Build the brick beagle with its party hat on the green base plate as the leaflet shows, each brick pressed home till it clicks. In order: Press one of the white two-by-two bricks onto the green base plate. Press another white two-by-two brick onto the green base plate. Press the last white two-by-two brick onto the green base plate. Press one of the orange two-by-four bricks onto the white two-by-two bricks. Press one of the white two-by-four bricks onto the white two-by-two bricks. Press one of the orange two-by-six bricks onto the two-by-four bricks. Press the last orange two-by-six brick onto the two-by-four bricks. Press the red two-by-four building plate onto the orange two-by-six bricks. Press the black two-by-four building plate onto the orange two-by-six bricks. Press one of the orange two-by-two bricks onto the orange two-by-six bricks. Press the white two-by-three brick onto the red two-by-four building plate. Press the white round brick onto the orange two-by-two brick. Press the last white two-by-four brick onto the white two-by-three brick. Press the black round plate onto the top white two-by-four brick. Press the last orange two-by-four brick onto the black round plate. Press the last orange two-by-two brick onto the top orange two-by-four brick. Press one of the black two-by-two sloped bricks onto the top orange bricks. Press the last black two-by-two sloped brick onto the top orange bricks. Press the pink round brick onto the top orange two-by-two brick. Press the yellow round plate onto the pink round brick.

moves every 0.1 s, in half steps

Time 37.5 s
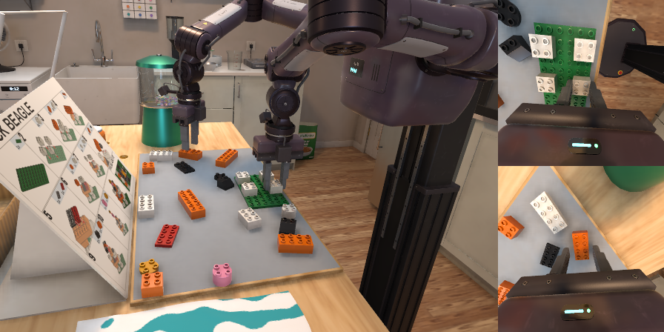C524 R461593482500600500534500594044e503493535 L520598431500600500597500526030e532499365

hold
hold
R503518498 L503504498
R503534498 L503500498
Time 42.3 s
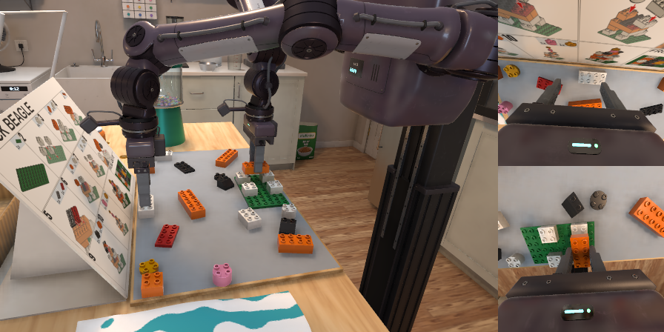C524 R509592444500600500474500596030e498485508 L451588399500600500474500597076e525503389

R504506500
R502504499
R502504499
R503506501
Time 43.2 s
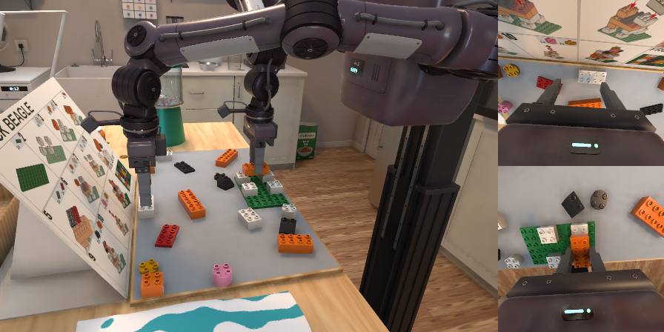C524 R509593444500600500474500597030e498486508 L451588399500600500474500597076e525503390

R503508501
R503498501
R503496501
hold
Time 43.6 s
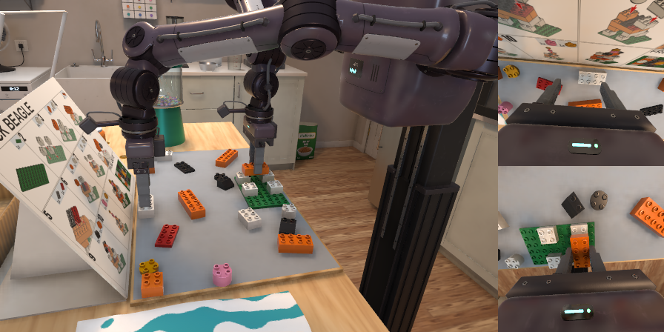C524 R509592444500600500474500596030e498486508 L451588399500600500474500597076e525503389

R503498501
R503502501
R502504499
R502504499
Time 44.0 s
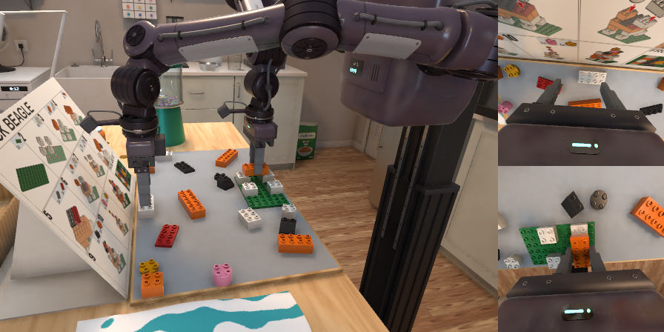C524 R509593444500600500474500596030e498486508 L451588399500600500474500597076e525503389

R502508499
R502514499
hold
hold
R503504501
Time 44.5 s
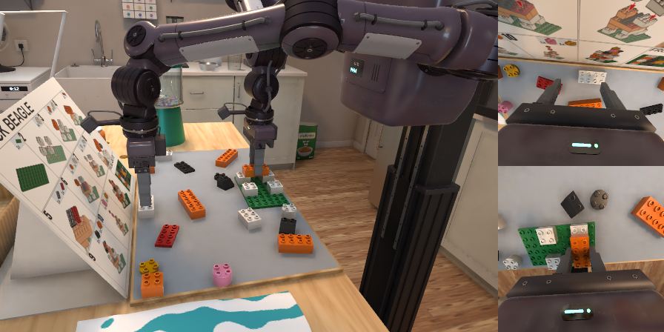C524 R509594444500600500474500596030e498487507 L451588399500600500474500597076e525503389

R503500501500500500514
R504498500
hold
hold
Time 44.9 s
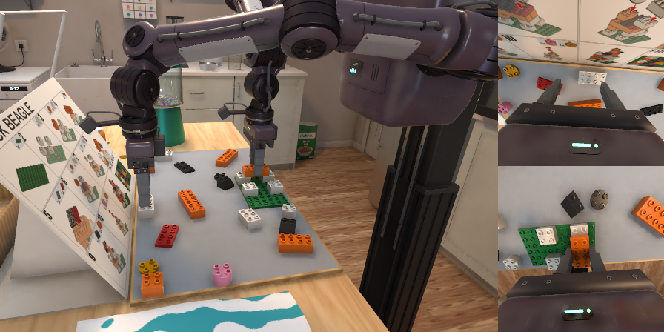C524 R509594444500600500474500597036e498487507 L451588399500600500474500597076e525503389

hold
R502498499
R502496499 L505498502
R502480499e504484500 L503500510
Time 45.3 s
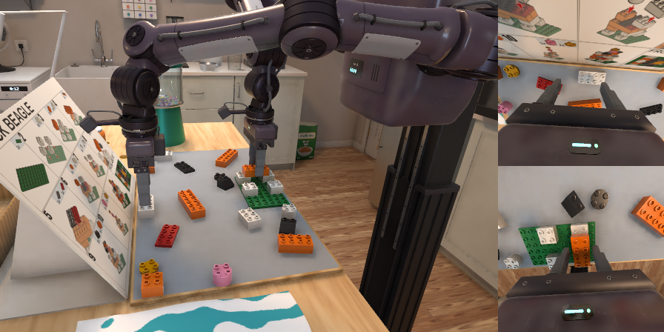C524 R509593444500600500474500596044e498487507 L451588399500600500474500597076e525503390

R498464505500502500540 L502502520
R483458535500516500540 L501512527
R466462565500534500540 L501524527
R453482587500546500540 L502522520
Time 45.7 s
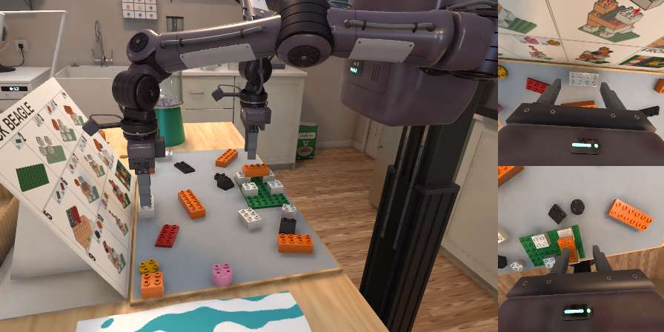C524 R505585451500600500486500599044e500482518 L450591404500600500474500597076e524507397

R444504596500550500540 L505516509
R447516590500548500540e524514578
R456522576500542500540e522516563
R467524560503532501527 L509498495
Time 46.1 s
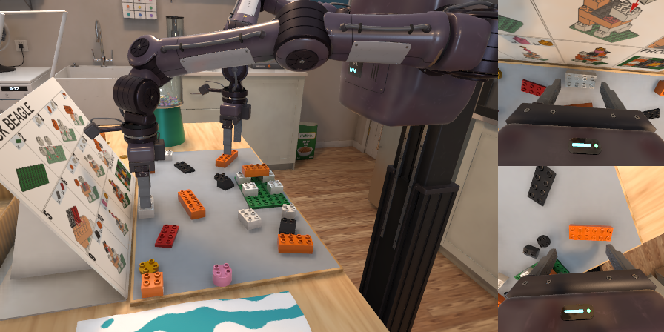C524 R492589473500600499525501597103e506486537 L449593405500600500474500597076e524509398

R477524545503524501500
R487522526500514500500
R494516510500506500500
R499508503
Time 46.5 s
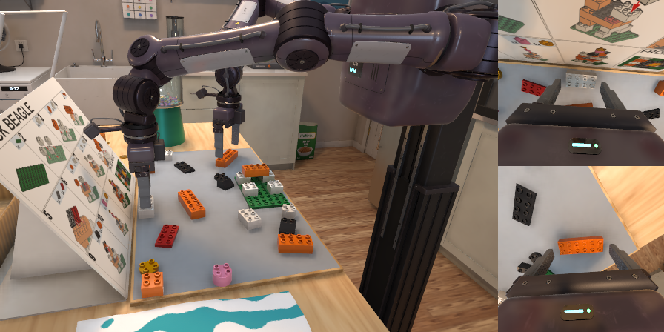C524 R489593478500600500534500594108e507489541 L449593405500600500474500597076e524509399

hold
R503498498
hold
hold
hold
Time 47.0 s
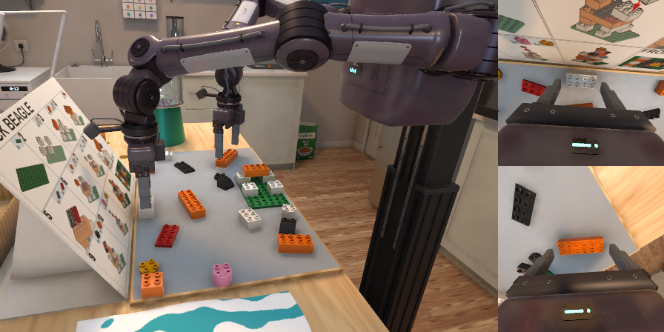C524 R489593478500600500534500594108e507489541 L449593405500600500474500597076e524509399

L508518498
L506534499
L507532501
L506518499500500500460
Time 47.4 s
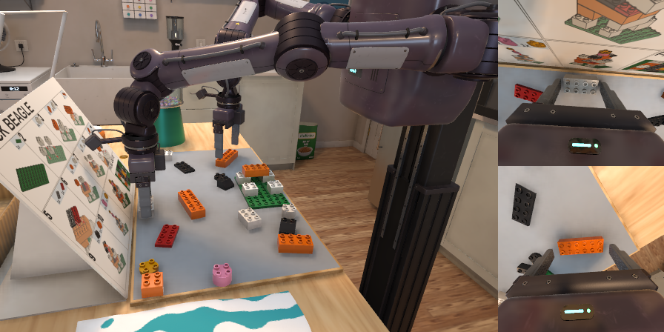C524 R489593478500600500534500594108e507489541 L449599406500600500474500597076e525513401

L508506498500500500460
L510500497501500502460
L508498498501500502460
L508498498500500500490
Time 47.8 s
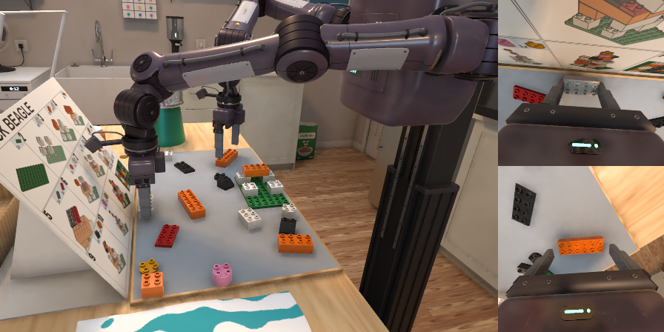C524 R489593478500600500534500594108e507489541 L449600405500600500474500597062e525514401

L509498500498500501490
L511496499498500501490
L516484500500504500500e496474477
L526470501502512499500e497448451
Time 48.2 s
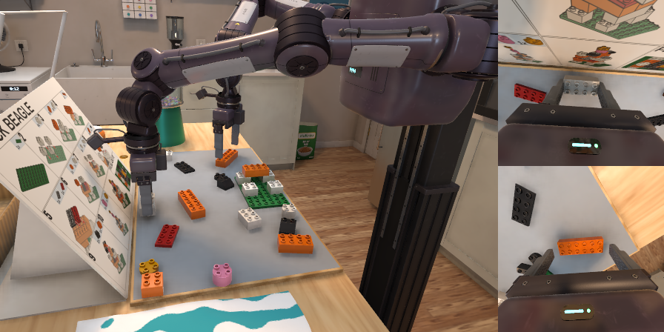C524 R489593478500600500534500594108e507489541 L450598406500600500476500597062e524511399

L543462508502524499500
L559464515500536500500
L567466522500542500500
L580470528502552499500
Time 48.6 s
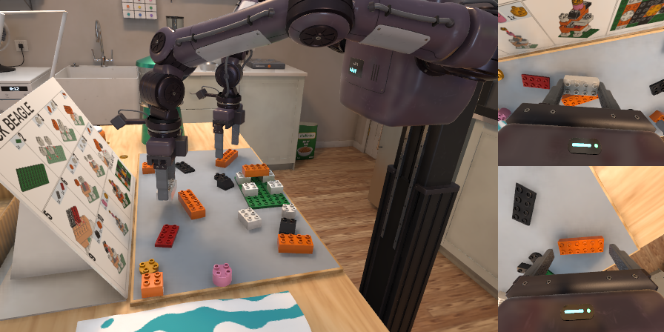C524 R489593478500600500534500594108e507489541 L462590410499600500504500600062e527497382

L595474533502564499500
L608480536499570498500
L613486537499574498500
L614490539499578498500
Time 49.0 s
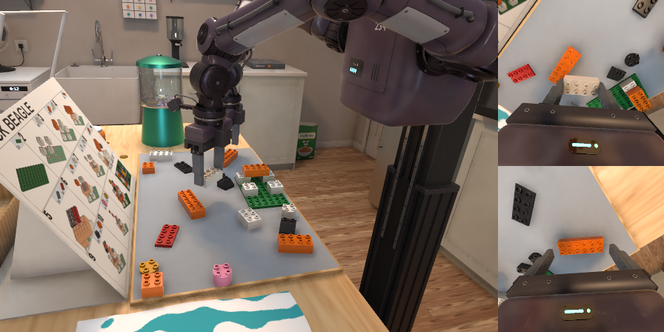C524 R489593478500600500534500594108e507489541 L484586418499600500556501583062e532488369

L612496540501578497500
L606504536501572497500
L597508532500566500500e505484502
L579512526500554500500e501488506
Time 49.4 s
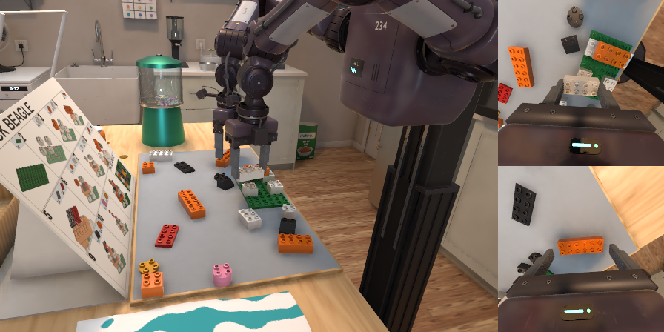C524 R489593478500600500534500594108e507489541 L506587426499600500590501543062e535483367

L562516520499542498500e496498509
L544520512501528497500e495506507
L524518505502514499500
L510512501
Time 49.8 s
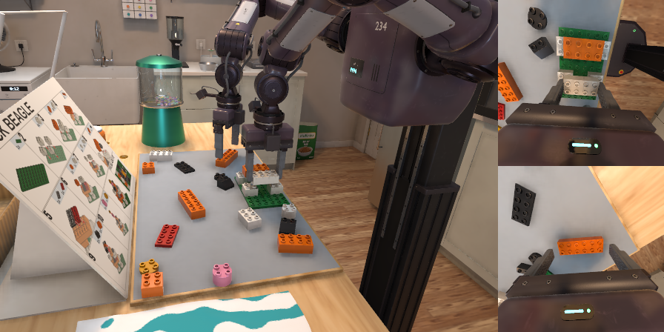C524 R489593478500600500534500594108e507489541 L513591429500600500596500526062e534483368

hold
hold
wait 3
L497498499
hold
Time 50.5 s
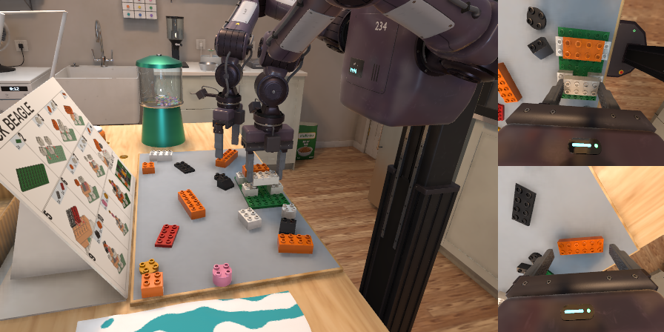C524 R489593478500600500534500594108e507489541 L513591429500600500596500526062e534484368

hold
hold
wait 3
L502502499
L502506499
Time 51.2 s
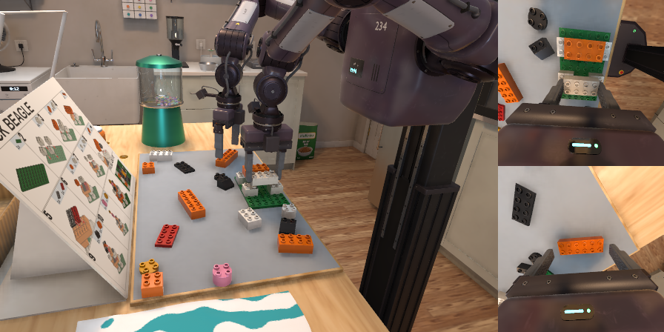C524 R489593478500600500534500594108e507489541 L513592429500600500596500526062e534484368

L503506498
L503504498
L503504498
L502504499
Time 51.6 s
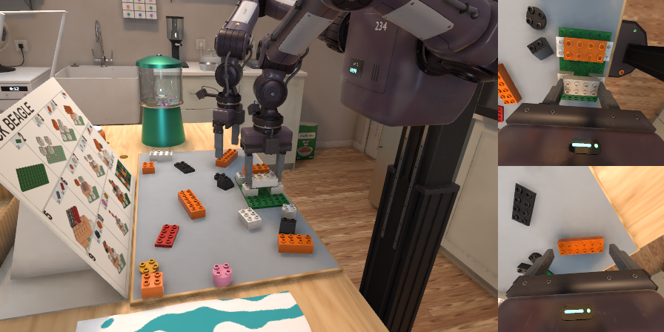C524 R489593478500600500534500594108e507489541 L513593429500600500597500526062e534485369

L502508499
L502514499
L502514499500500500500
hold
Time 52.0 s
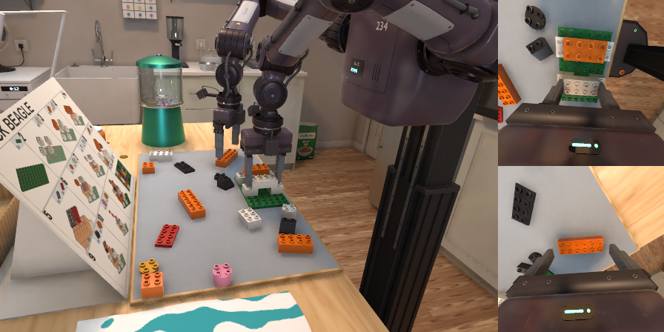C524 R489593478500600500534500594108e507489541 L513594429500600500597500526062e533485369

hold
L503504498
L503500498500500500514
hold
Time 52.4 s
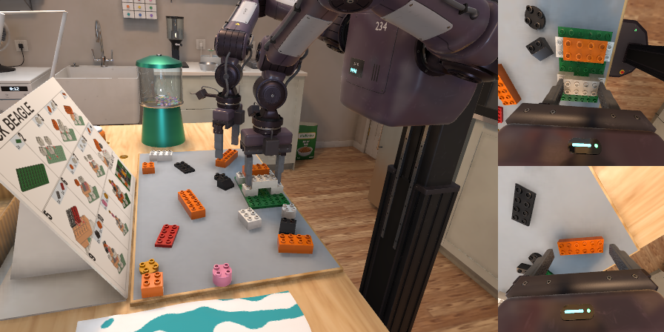C524 R489593478500600500534500594108e507489541 L513594429500600500597500526062e533485369

L502498499
hold
hold
hold
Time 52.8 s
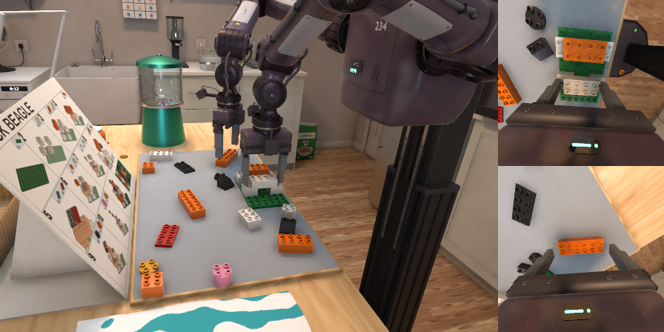C524 R489593478500600500534500594108e507489541 L513594429500600500597500526076e533485369

L503496498
L502480496
L494460494500498500468
L459454480500492500500
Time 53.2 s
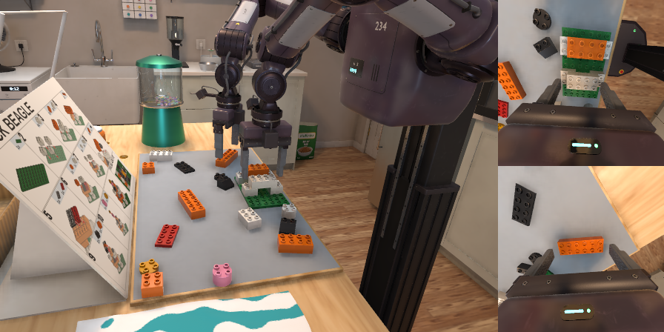C524 R489593478500600500534500594108e507489541 L511588428500600500596500527076e535483368

L421460462500488500500e510482494
L398480450500484500500e501494502
L390502448501482502500e489512513
L398518450501484502500e481524520
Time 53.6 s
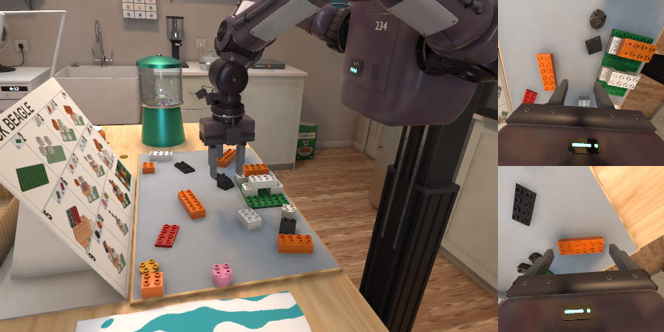C524 R489593478500600500534500594108e507489541 L491585419501600500593499538050e535482368

L411522456499486503500
L430526466499490503500
L451528475500492500500
L471524485
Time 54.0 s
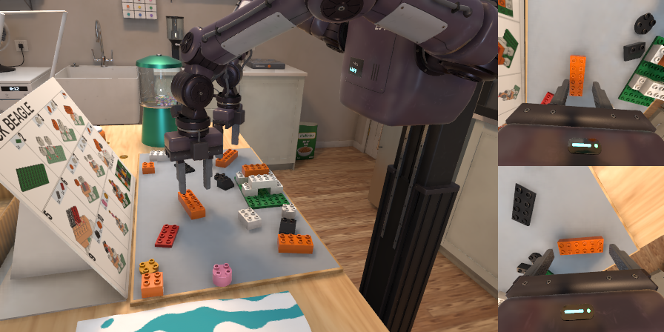C524 R489593478500600500534500594108e507489541 L475591411501600500589499545044e531488372

L489518493499498503500
L498510497
hold
hold
hold
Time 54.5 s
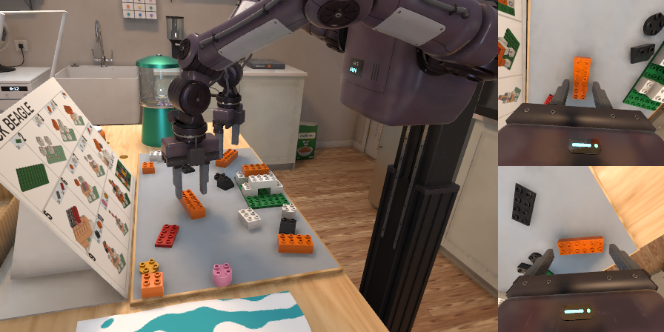C524 R489593478500600500534500594108e507489541 L473593410500600500589500546044e530490373

L501518497
L502534496
L502532496
L501518497500500500460
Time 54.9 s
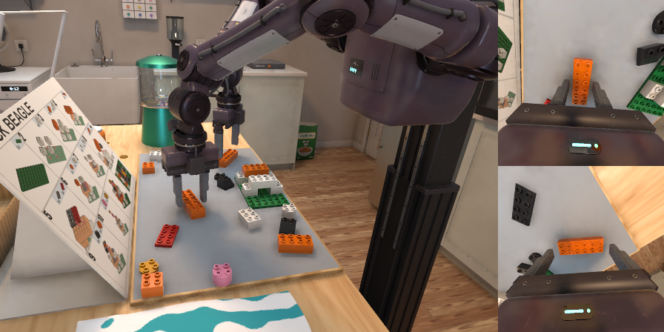C524 R489593478500600500534500594108e507489541 L472599410500600500589500546044e529494374

L502508499500500500460
L504502500500500500460
hold
L503498498500500500461
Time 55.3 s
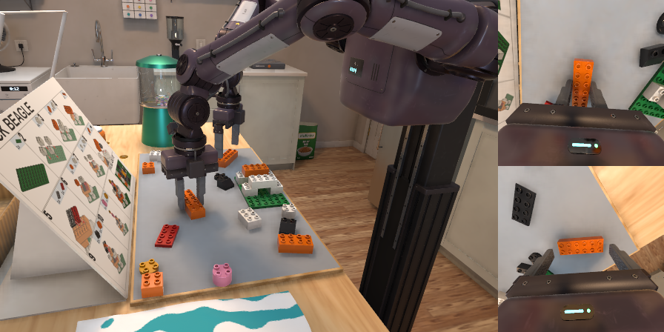C524 R489593478500600500534500594108e507489541 L472600410500600500589500546031e529494374

L503498498
L504496500
L515482505
L530466517501504502500e508474493
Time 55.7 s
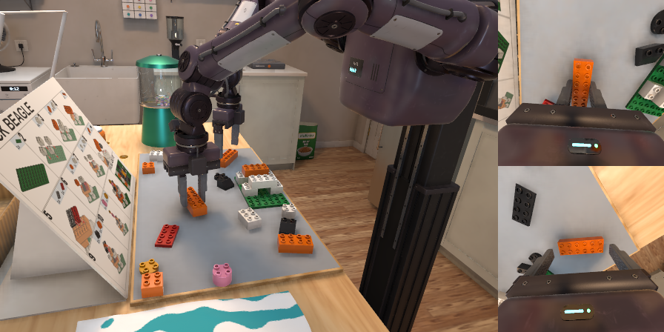C524 R489593478500600500534500594108e507489541 L474598411500600500589500546030e529493374

L559454535501508502500e514462488
L587450552500512500500e517460486
L602454562501516497500e514466492
L607462566501516497500e511472499
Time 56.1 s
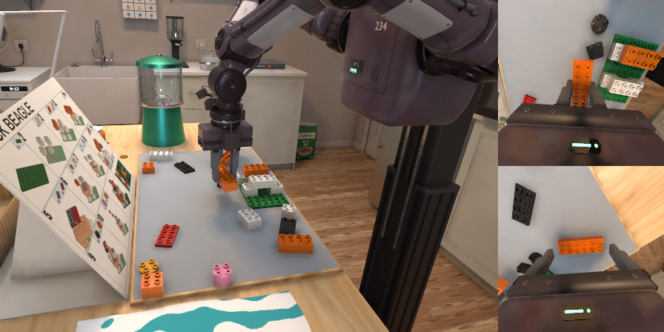C524 R489593478500600500534500594108e507489541 L493588423500600500593500537030e533484370

L601472565500514500500e506478506
L593480558500514500500
L578492548501512497500
L560502537501508497500
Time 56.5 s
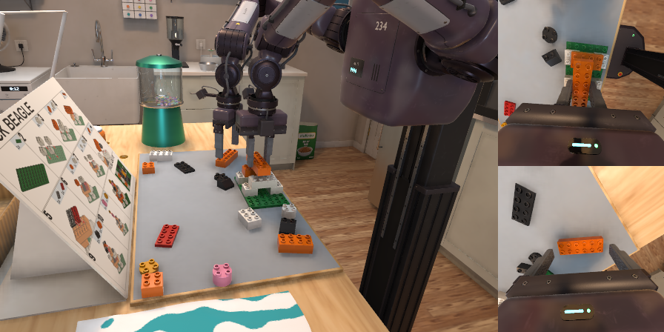C524 R489593478500600500534500594108e507489541 L511585435500600500596500528030e534481372

L539510524500504500500
L520512511500502500500
L511508503
hold
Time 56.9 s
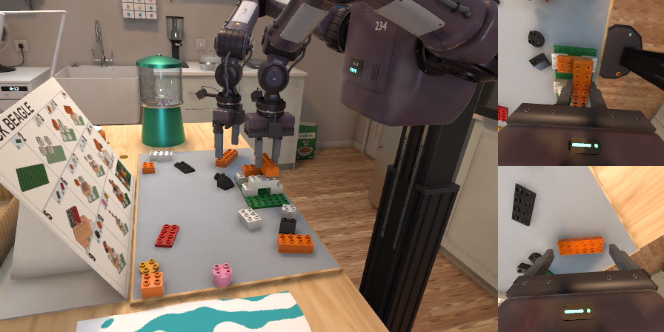C524 R489593478500600500534500594108e507489541 L515587438500600500596500526030e532483374

hold
hold
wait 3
L501502497
L501506497
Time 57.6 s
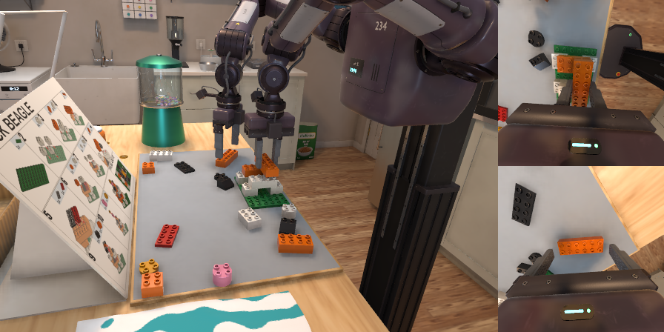C524 R489593478500600500534500594108e507489541 L515587438500600500596500526030e532483374

L501506497
L502504499
L503502498
L503504498
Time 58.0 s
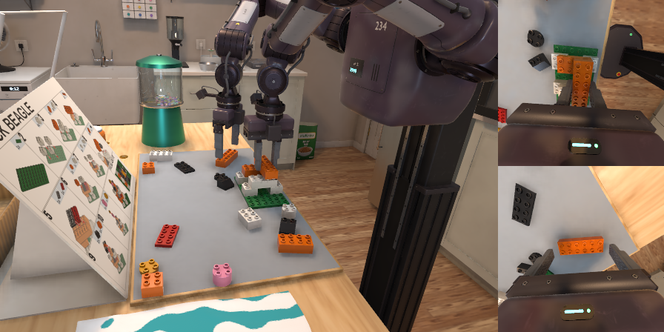C524 R489593478500600500534500594108e507489541 L515588437500600500596500526030e532483374

L503512498
L503520498
L503522498
hold
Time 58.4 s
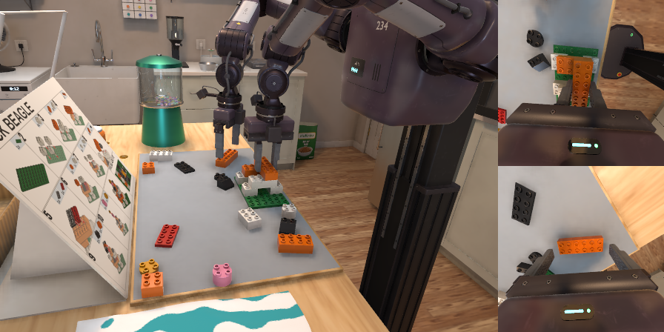C524 R489593478500600500534500594108e507489541 L515589437499600500596501526030e532484375

hold
R501518497e494518497 L503508498
R502534496e489534497 L503500498e501496502
R503530498e492528498 L503498498
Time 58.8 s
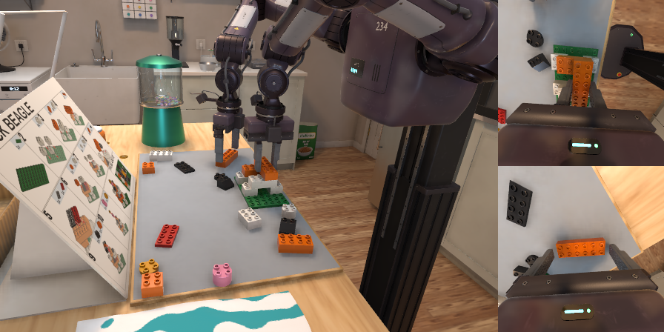C524 R489598478500600500534500594108e506493540 L515589437500600500596500526030e532484375

R503516498501502502460 L503498498500500500514
R503506498501502502460
R503500498500500500460
hold
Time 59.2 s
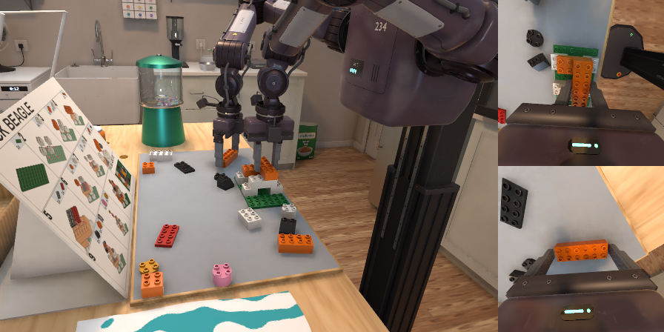C524 R489600477500600500534500594100e505495540 L515589437500600500596500526041e532484375

R503498501500500500460
R503500501500500500490
R502498499500500500490 L502496499
R502494496501500502490 L502478499
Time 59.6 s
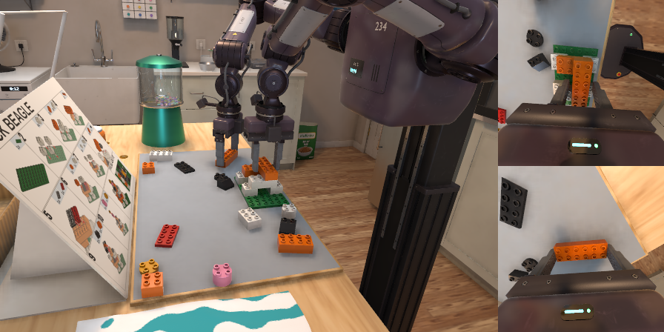C524 R489600478500600500534500594094e505495540 L515589437500600500596500526044e532483375

R503488494501498502500 L495460491500496500532
R505482493500496500500 L468458460500474500500
R507478489500496500500 L440466426500452500500e522490450
R512472477500492500500 L423482408500442500500e520502450
